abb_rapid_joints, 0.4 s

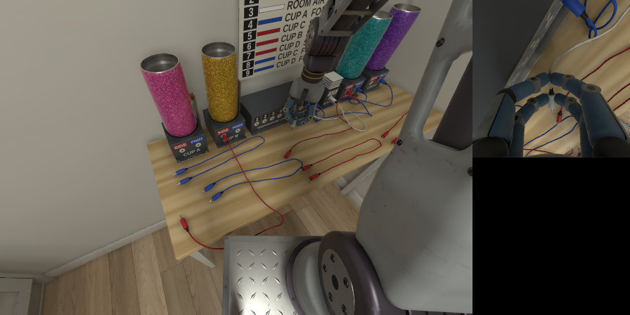R joints 3 24 117 0 39 114, 776 -21 65, 0 0 -100, -45 -90 0, 0, tips 19 -9 145, 18 5 145, -18 11 146, -18 -11 146. Torso joints 353. Base. Head 0 55. Camera 304 190 493, 58 0 -82, 0 -100 0
MoveAbsJ [2.6,23.8,117.5,0.1,38.6,113.8], vmax, fine, tool0;
g_MoveTo 0.0;
Set_thumb [18.7,-9.2,144.8];
Set_index [18.4,5.0,144.5];
Set_middle [-18.4,11.2,145.5];
Set_ring [-18.4,-10.9,145.7];
Set_torso [352.6];
Set_base [0.0,0.0,0.0];
Set_head [0.0,54.8];

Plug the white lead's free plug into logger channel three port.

MoveAbsJ [-0.2,21.6,117.6,0.1,40.6,65.9], vmax, fine, tool0;
Set_thumb [18.7,7.0,136.8];
Set_index [18.4,-17.7,131.4];
Set_middle [-18.4,-16.4,131.0];
Set_ring [-18.4,17.2,130.8];
